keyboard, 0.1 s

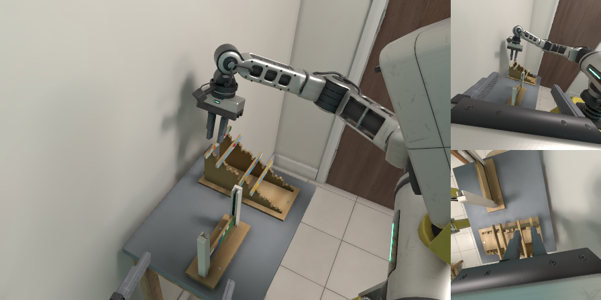R -7 637 702, -13 96 -24, -88 0 48, 21. L -39 461 224, 26 23 94, 96 8 -28, 110. Base. Camera 1685, 2 70 71, 100 -3 0

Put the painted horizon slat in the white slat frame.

R> f8 w7
